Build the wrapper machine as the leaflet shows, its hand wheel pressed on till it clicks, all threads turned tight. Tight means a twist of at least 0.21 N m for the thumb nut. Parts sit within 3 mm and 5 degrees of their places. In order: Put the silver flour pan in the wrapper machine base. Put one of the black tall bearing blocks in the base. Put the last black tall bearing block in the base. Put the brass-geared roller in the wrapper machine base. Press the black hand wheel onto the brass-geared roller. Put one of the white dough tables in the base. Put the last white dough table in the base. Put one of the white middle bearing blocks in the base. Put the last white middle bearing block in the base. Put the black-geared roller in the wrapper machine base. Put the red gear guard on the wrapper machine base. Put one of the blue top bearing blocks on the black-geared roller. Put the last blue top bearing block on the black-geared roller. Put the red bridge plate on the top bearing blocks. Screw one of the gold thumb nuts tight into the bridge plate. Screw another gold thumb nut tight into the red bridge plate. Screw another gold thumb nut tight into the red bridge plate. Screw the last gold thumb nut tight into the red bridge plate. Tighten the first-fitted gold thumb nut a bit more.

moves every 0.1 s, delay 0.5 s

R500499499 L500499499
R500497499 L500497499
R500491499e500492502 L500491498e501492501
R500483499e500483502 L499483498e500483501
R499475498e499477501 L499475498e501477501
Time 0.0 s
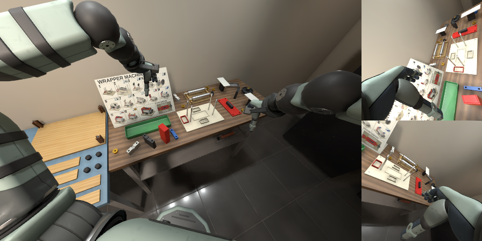C549 R566587327500600499519501598080t513490603i518589604m503590605r489590602e598520248 L471566355500600500481500402081t513510603i518411604m503411605r489410602e418518284

R499472498e498477500 L500472498e503477500
R500474499e499478500 L500474499e503478501
R500479499e500480502 L500479499e502479502
R500480499e500479502 L500480499e501479502
R500479499e500479502 L500479499e501479501
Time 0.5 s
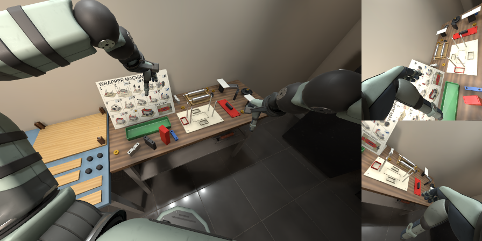C549 R566586327500600499519501598080t513490603i518589604m503590605r489590602e598522248 L471566355500600500481500402081t513510603i518411604m503411605r489410602e418519284

R500481498e500480502 L499481499e500480502
R499486498e501483503 L499486498e499483503
hold
L500499499
hold
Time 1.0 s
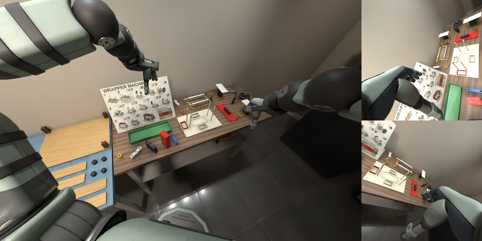C549 R566585327500600499519501598080t513490603i518589604m503590605r489590602e597521247 L471565355500600500481500402081t513510603i518411604m503411605r489410602e418519284

hold
hold
hold
B501496504
B503489511
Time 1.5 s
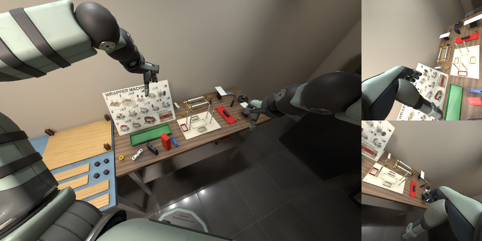C549 R566587327500600499519501598080t513490603i518589604m503590605r489590602e598521248 L471566355500600500481500402081t513510603i518411604m503411605r489410602e418518285

B506482518
B508476524
B511469530
B512464537
B514459542
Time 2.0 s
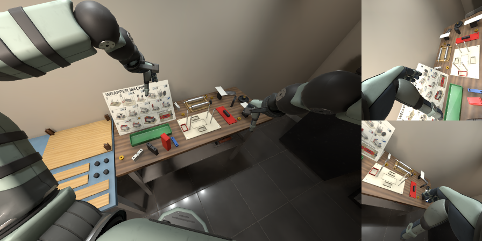C549 R566587327500600499519501598080t513490603i518589604m503590605r489590602e598520248 L472566355501600500481500402081t513510603i518411604m503411605r489410602e418518285

B516454547
B519448552
B520445556
B521442559
B523439563
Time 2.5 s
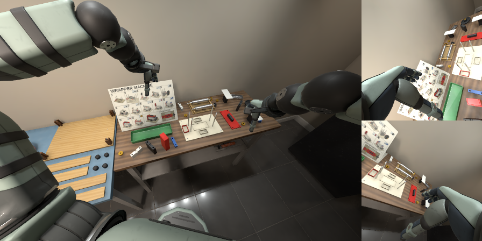C549 R566587327500600499519501598080t513490603i518589604m503590605r489590602e596521246 L472566355500600500481500402081t513510603i518411604m503411605r489410602e417518286

B524436566
B524435567
B525433569
B525434568
B525433568
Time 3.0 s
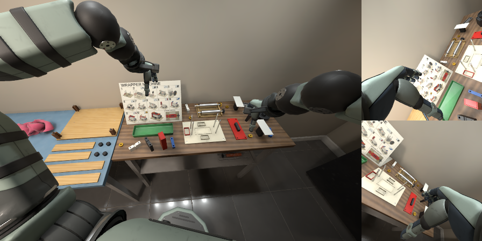C549 R566587327500600499519501598080t513490603i518589604m503590605r489590602e595520246 L471566355500600500481500402081t513510603i518411604m503411605r489410602e416518286

B525434567
B524437565
B523438564
B522440562
B521444558
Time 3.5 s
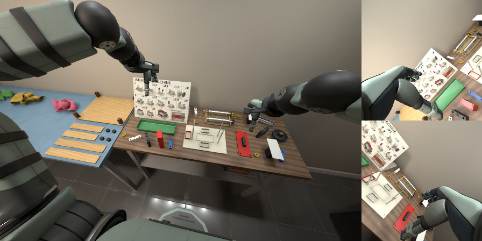C549 R566587327500600499519501598080t513490603i518589604m503590605r489590602e595520246 L471566355500600500481500402081t513510603i518411604m503411605r489410602e416518287

B518449552
B516453548
B515458543
B513464537
B510469531
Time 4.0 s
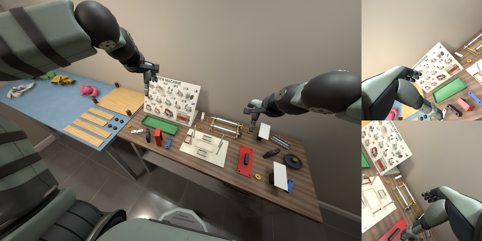C549 R566587327500600499519501598080t513490603i518589604m503590605r489590602e595520246 L471566355500600500481500402081t513510603i518411604m503411605r489410602e416518286

B508475525
B506481519
B504488512
hold
hold
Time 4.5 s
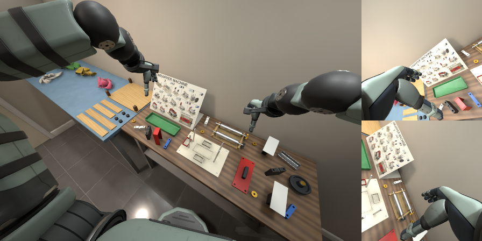C549 R565587327500600499519501598080t513490603i518589604m503590605r489590602e596520247 L471566355500600500481500402081t513510603i518411604m503411605r489410602e416518285

hold
hold
hold
hold
R504502499500501500500t500501500i500499500m500499500r500499500 L499502497500501500500
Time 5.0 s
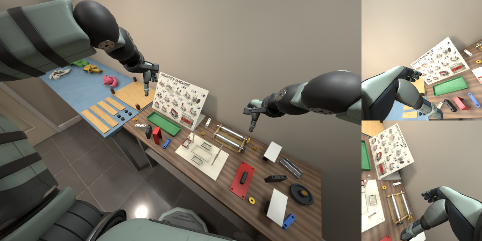C549 R565587326500600499519501598080t513490603i518589604m503590605r489590602e597520248 L471566355500600500481500402081t513510603i518411604m503411605r489410602e417518284

R507505498500502500500t500504501i500496501m500495500r500495500 L494506493500504500500
R516513496500505500500t500508501i500493501m500492500r500492500 L483517485500509500500
R526521494500507500500t500508501i500493501m500495500r500495500 L474527477500514500500
R536530493500510500500t500506500i500494500m500495500r500495500 L466536472500519500500
R544536493500513500500t500505501i500498500m500498500r500496500 L463541468500522500500
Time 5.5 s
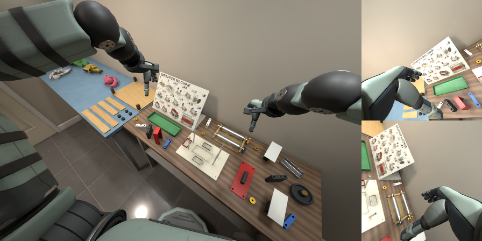C549 R566587327500600499519501598080t513490603i518589604m503590605r489590602e598520248 L471566355500600500481500402081t513510603i518411604m503411605r489410602e418518284

R547539493500513500500t501520500i500490501m500493500 L462543466500522500500e446561482
R548539493501513499500t500501500i500499500m500498500 L463543466500523500500e453571482
R549539493500514499500t500509500i500494500m500497500 L462544467499523500500e463572478
R548538493500514500500t499490499i500504499m500501500 L462543467499522500500
R548538493500513500500 L462543466500523500500
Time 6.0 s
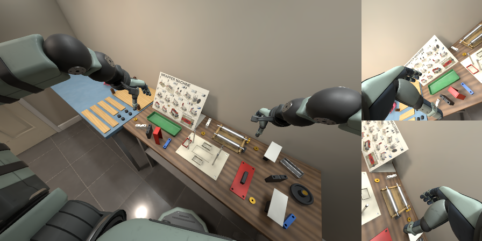C549 R579598325499600499531501595068t513499605i518579605m503582605r490581602e604525247 L459579345500600500458500409081t513510603i518411604m503411605r489410602e401528280

R547537492501513499500t500492499e514527497 L463543466500523501500e490555469
R548538492501513499500 L462544466500523501500e495542466
R548539492500513500500 L461543466500522501500e496522465
R548538493500513500500 L465537470500520500500e498509469
R548538493500514500500 L470532474500517501500e498499478
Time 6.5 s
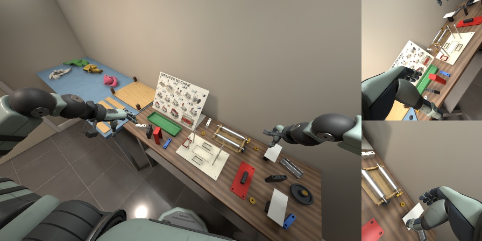C549 R604619321499600499554501584059t513505605i518576606m503578605r490579602e614538244 L439603328500600500425500434081t513510603i518411604m503411605r489410602e378564268

R547537493501514500500 L481521483500512501500e499495488
R546537493501513499500 L490511491500507501500e499495497
R545537493500512499500 Le500498500
R541533494500511500500
R530523495501509500500
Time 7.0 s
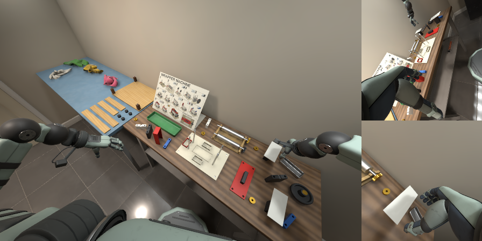C549 R630639318499600499573501569066t513500604i518578605m503579605r490579602e620551244 L419625312501600500405501467081t513510603i518411604m503411605r489410602e374583250

R519514496501506499500
R508506498
hold
hold
hold
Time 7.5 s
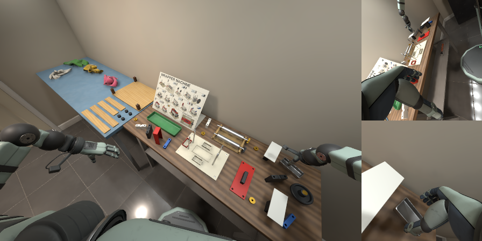C549 R651657315499600499585501552066t513500604i518578605m503579605r490579602e620562250 L415629309500600500403500476081t513510603i518411604m503411605r489410602e374582246

L500500499
hold
hold
hold
hold
hold
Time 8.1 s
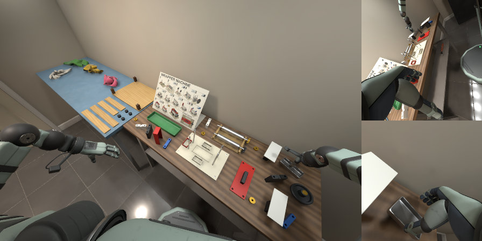C549 R656661314500600500588500548066t513500604i518578605m503579605r490579602e620565253 L415629309500600500403500476081t513510603i518411604m503411605r489410602e374582246

R500499498 L499499498
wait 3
R500501498500500501500
R500505498
R500512497
R499518497
R499519497
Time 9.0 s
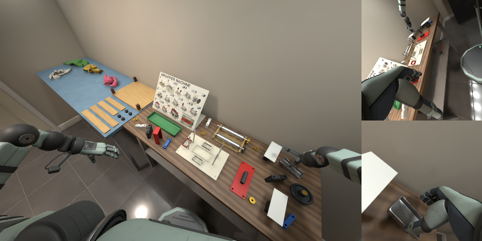C549 R656661314500600500588500548066t513500604i518578605m503579605r490579602e620565252 L415629309500600500403500476081t513510603i518411604m503411605r489410602e374582246

R500517498
R500512499
R500506499
R499502499
hold
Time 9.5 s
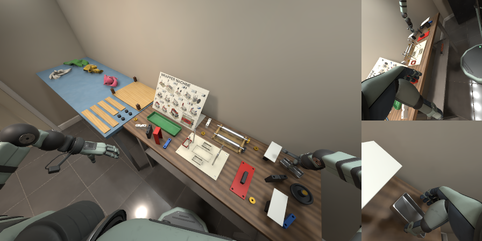C549 R656667313499600500588501548066t513500604i518578605m503579605r490579602e620567254 L415629309500600500403500476081t513510603i518411604m503411605r489410602e374582246

hold
hold
R500499499500500501500t500505500i500496500m500497500r500497500
Rt500506500i500494500m500495500r500495500
Rt500506500m500495500r500495500
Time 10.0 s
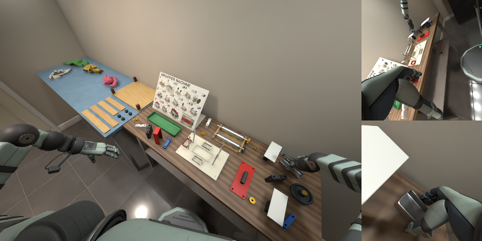C549 R656672313499600500588501548066t513500604i518578605m503579605r490579602e619571256 L415629309500600500403500476081t513510603i518411604m503411605r489410602e374582246

Rt500506500i500494500m500495500r500495500
Rt500505500i500494500m500495500r500495500
Rt500505500i500495500m500495500r500495500
Rt500505500i500495500m500495500r500495500
Rt500499500i500501500m500495500r500495500
Rt500504500i500498500m500499500r500495500
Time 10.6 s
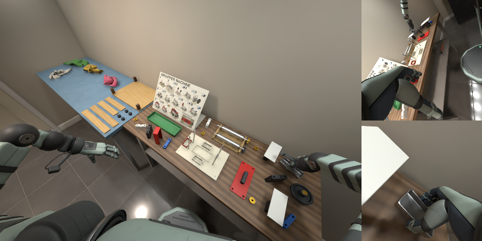C549 R656672313498600500588502548055t513506604i518573605m503574605r490574602e619571256 L415629309500600500403500476081t513510603i518411604m503411605r489410602e374582246

Rt500514499i500494500m500498500r500499500
Rt501523497i500489499m500497499r500498500
Rt501524496i500488499m500495499
Rt501523496i500487498m500493499
R500498499
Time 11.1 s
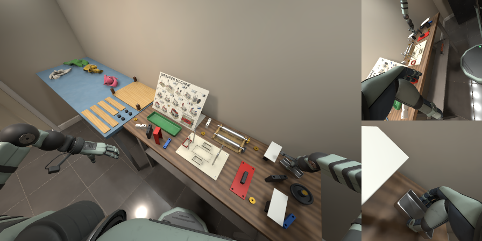C549 R656671313498600500588501548048t513507604i518569605m503568605r490567602e619571256 L415629309500600500403500476081t513510603i518411604m503411605r489410602e374582246

R500492499i499486498
R500484499m500493498
R500473499
R499461499
R494457499500499500500
R486458501e503481483
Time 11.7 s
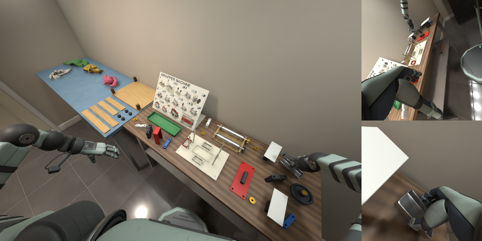C549 R656671313498600500588502548045t513510605i518568605m503568606r489568603e619571256 L415629309500600500403500476081t513510603i518411604m503411605r489410602e374582246

R473466504500498500500
R458476508500496500500t499523496i500487498r500497499
R447483510500495500500
R442486511500494500500
R442487510500494500500
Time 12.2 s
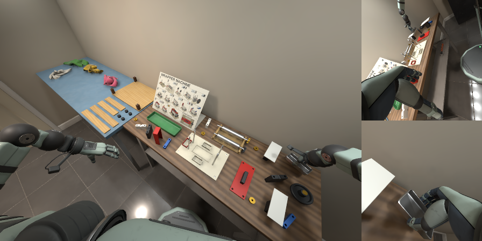C549 R654654313499600500588501548045t513510605i517568605m503568605r489568603e621562249 L415629309500600500403500476081t513510603i518411604m503411605r489410602e374582246

R440487510500495500500
R442487510500495500500
R441487510500494500500e476487531
R442487510500494500500e473488531
R440487510500495500500e469487532
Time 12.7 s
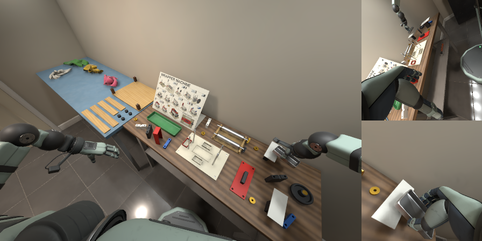C549 R630643318499600500583501555045t512510605i517567605m503568605r489568602e619553249 L415629309500600500403500476081t513510603i518411604m503411605r489410602e374582246

R441487510500495500500
R441487510500495500500
R441486510500494500500
R442487510500494501500e452483522
R441487510500494501500
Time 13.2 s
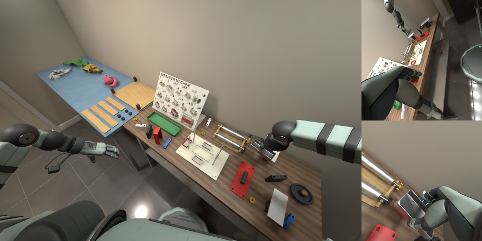C549 R599636324499600500577500563045t512510605i517567605m503568605r489568602e608545264 L415629309500600500403500476081t513510603i518411604m503411605r489410602e374582246

R441486509500495500500
R443487509500495500500e451490511
R444488510500494501500e450490507
R448492508500495501500e455496506
R457499506500496500500e463505508
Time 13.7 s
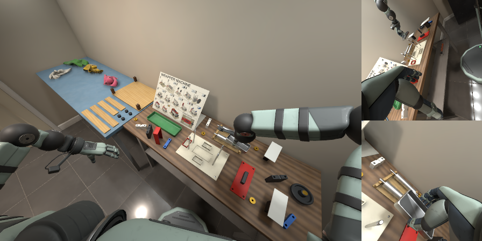C549 R567630330499600500570500571045t512510605i517567605m503568605r489568602e586537279 L415629309500600500403500476081t513510603i518411604m503411605r489410602e374582246

R470512504500497500500
R486525502
R496534501
R501538500
R501538499501499500500e495530513
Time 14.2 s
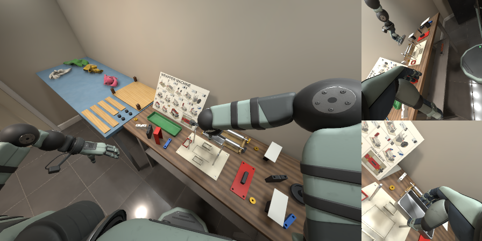C549 R538625336499600500564501577045t512510605i517567605m503568605r489568602e561532285 L415630309500600500403500476081t513510603i518411604m503411605r489410602e375582246

R501538498e496534513
R500538498
R501538499
R501532499
R501524499
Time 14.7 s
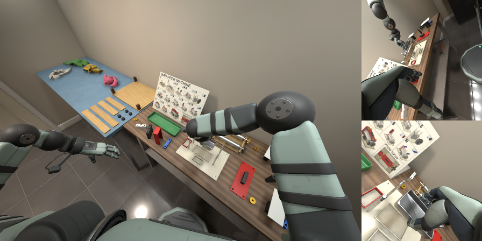C549 R532640337500600499562501578045t512510605i517567605m503568605r489568602e552542291 L415630309500600500403500476081t513510603i518411604m503411605r489410602e375582246

R501514499
hold
R501501498
hold
hold
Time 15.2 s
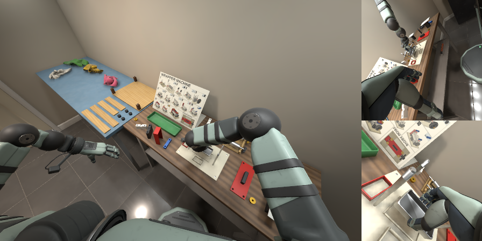C549 R532659337500600500562500579045t512510605i517567605m503568605r489568602e549558296 L415629309500600500403500476081t513510603i518411604m503411605r489410602e375582246

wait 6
R502499499
hold
hold
hold
hold
R501501498
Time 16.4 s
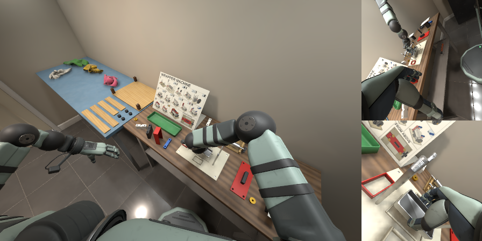C549 R532662337500600500562500579045t512510605i517567605m503568605r489568602e548561297 L415629309500600500403500476081t513510603i518411604m503411605r489410602e375582246

R501504496
R501506495500499500500
R502508495
R502509496500499500500
R501509497
R501508498
R501505499
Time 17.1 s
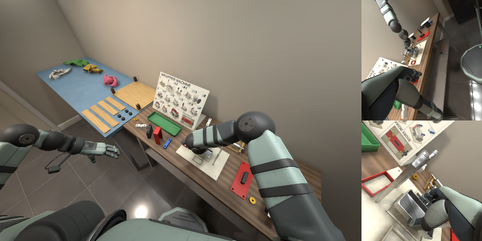C549 R532664336500600500562500579045t512510605i517567605m503568605r489568602e549562297 L415629309500600500403500476081t513510603i518411604m503411605r489410602e375582246

R501503499
hold
hold
hold
Rt500512499i500494500m500497500r500499500
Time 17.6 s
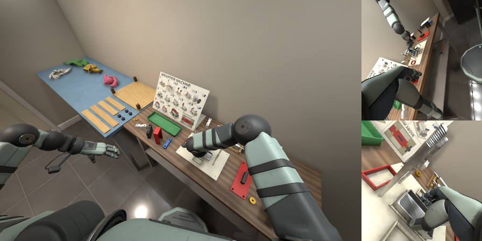C549 R533668335500600500561500580045t512510605i517567605m503568605r489568602e548565297 L415629309500600500403500476081t513510603i518411604m503411605r489410602e375582246

Rt500501500i500500501m500499500r500499500
Rt500499500i500501500m500501500r500501500
hold
Rt500499500i500501500m500501500r500501500
Ri500501500m500501500r500502500
Rt500495500i500505500m500505500r500505500
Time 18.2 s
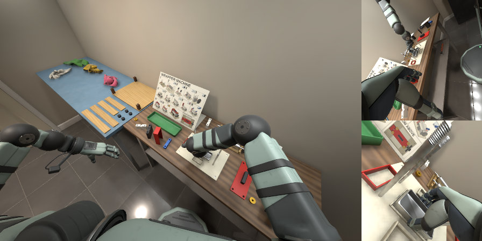C549 R533669336500600500561500580045t512510605i517568606m503568605r489568602e548565297 L415629309500600500403500476081t513510603i518411604m503411605r489410602e375582246

Rt500496500
Rt500498500i500503500m500503500
hold
hold
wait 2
Li501500500r500507501
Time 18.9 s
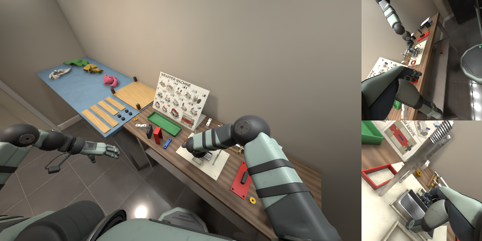C549 R533669335500600500561500580056t512505605i517573606m503573605r489573602e548566297 L415629309500600500403500476081t513510603i518411604m503411605r489410602e375582246

Lm501500500r500532497
Li502500500m502500500r501553476
Lr502546460
Lr501523459
hold
Lr501499491
Lr500499497
R500498499 L502500501500499500500
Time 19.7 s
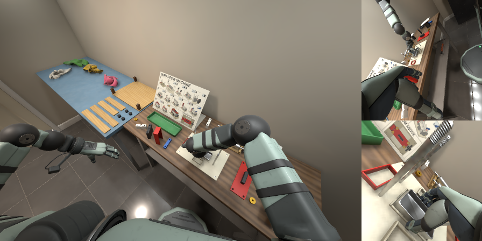C549 R533669335500600500561500580057t512504605i517574606m503574605r489574602e548566297 L415629309500600500403500476081t513510603i519411604m505411605r491455590e375582246

R500495499 L503501504499497499500r500500499
R501486499 L508504514496492498500
R501474499 L514509529493484497500
R501462499 L520513543490477495500
R501454499 L524516552488472493500
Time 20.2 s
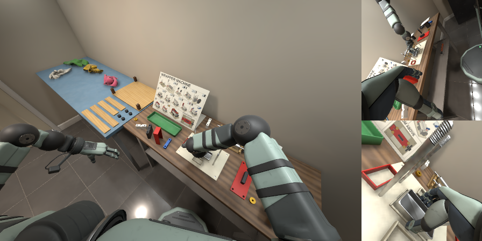C549 R533669335500600500561500580057t512504605i517574606m503574605r489574602e548566297 L415629309500600500403500476081t513511603i520411604m505411605r492466557e375582246

R501450499e510464490 L525518557488469492500
R501449498e511466488 L525519557489468490500
R505452495500498500500 L525518556491468488500
R510458490500494500500 L525519556492468487500e518500543
R521469482500487500500 L525519555494469487500e521506541
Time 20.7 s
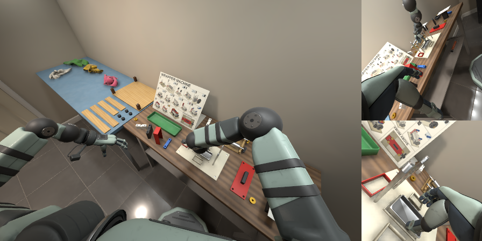C549 R533656336500600500561500580057t512504605i517574606m503574605r489574602e550557296 L422634323507599488413501451081t513511603i520411604m505411605r492466556e375579255

R535483471500480500500 L525519554495469486500e523513538
R545493464500475500500 L522515547497473487500
R548499460500472500500 L517511533498480490500
R548501459500472499500e582503448 L511506520500487494500
R547501458499473499500e577507433 L505502508500493497500
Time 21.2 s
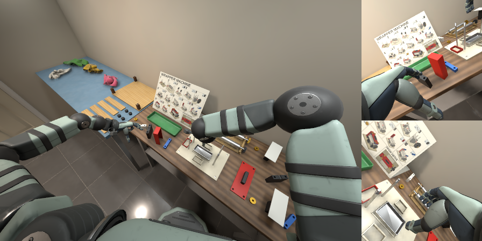C549 R535631333500600500555500583057t512504605i517574606m503574605r489574602e558538288 L437644353536591481453500412081t513511603i520411604m505411605r492466556e383572279

R543500461499474499500e568513422 L501500501
R537500466499476500500e554519423
R533501470499479500500e539525428
R531501473499481500500e526525435
R523502478499484500500e506502459 L500500500
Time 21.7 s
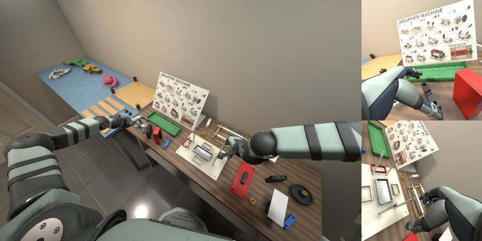C549 R558629313500600500511500599057t512504605i517574606m503574605r489574602e593532269 L445651373556582493488500401081t513511603i520411604m505411605r492466556e391578292

R517502482500487500500e480463492
R517500485500489499500e467446511
R517499486500491498500e474464509
R516499486500491499500e484481504
R517500485500490500500e489488502
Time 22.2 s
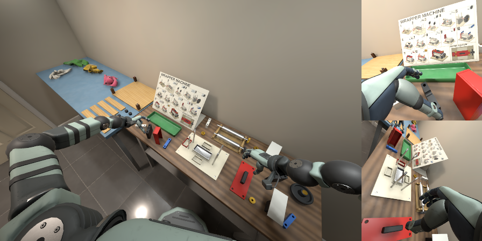C549 R575629298499600500472500596057t512504605i517574606m503574605r489574602e619542230 L445651374557582494490500401081t513511603i520411604m505411605r492466556e391578293

R526501477500485501500e490489503
R539501466500477501500e489489508
R543500462500474500500e490492517
R540500464499475500500e494498525
R529501473499482500500e498502524
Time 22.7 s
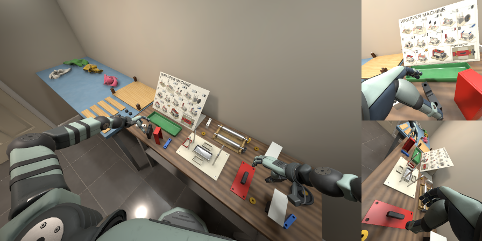C549 R583629291500600500456500590057t512504605i517574606m503574605r489574602e609525228 L446651373557582494489499401081t513511603i520411604m505411605r492466556e392578293

R516501484500490500500e500504516
R506500493500495500500
R502499497
hold
hold
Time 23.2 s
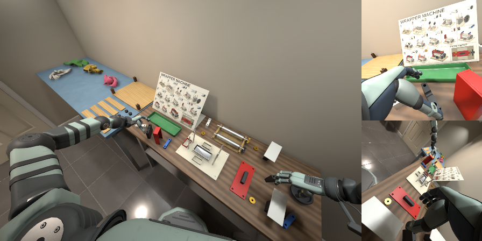C549 R603629274500600500423500564057t512504605i517574606m503574605r489574602e603521234 L446651374557582494489500401081t513511603i520411604m505411605r492466556e392578293

R499500499
hold
hold
R499500499
hold
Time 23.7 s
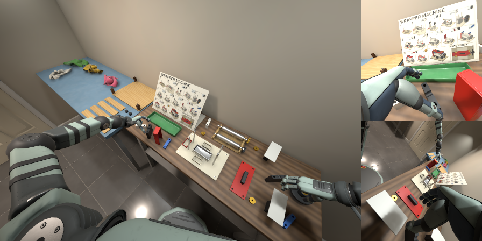C549 R606629271500600500419500559057t512504605i517574606m503574605r489574602e603522238 L446651374557582494489500401081t513511603i520411604m505411605r492466556e392578293

R499500499
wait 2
L500501499
L501504499
L502511500
L502516500501499499500
L501518500
L500516499
L500511499
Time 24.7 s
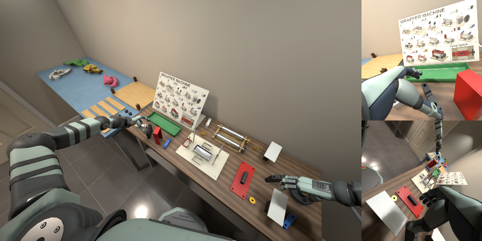C549 R605630271500600500419500559057t512504605i517574606m503574605r489574602e603522238 L445651374557582494489500401081t513511603i520411604m505411605r492466556e392578293

L500505499
hold
hold
hold
Lt500497501i500506501m500503500
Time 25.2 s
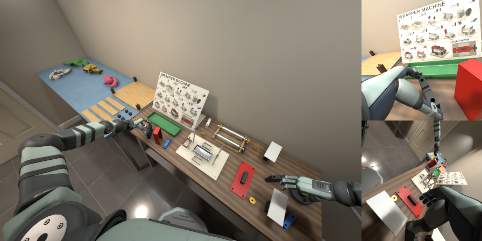C549 R605630271500600500419500559057t512504605i517574606m503574605r489574602e603522238 L446659374558582495490500400081t513511603i520411604m505411605r492466556e394582295

Lt500495501i500508501m500505500
Lm500505500
Lt500496501i500505500m500505500
Lt500499500i500499500m500505500
Lm500505500
Lm500505500
Lt500486502i500508501m500506500r500500499
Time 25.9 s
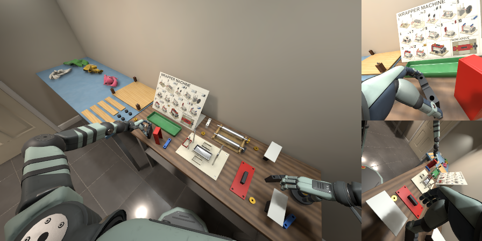C549 R605630271500600500419500559057t512504605i517574606m503574605r489574602e603522238 L446660374558582495490500400081t513508604i520417605m505413605r492466556e395583296

Lt501471502i499515501m500511500r500500497
Lt502461499i499519501m500517499
Lm500518498
L500498499t501464498i499519500m500519498r500500498
L500493499i499520500r500500498
L500486499r500500498
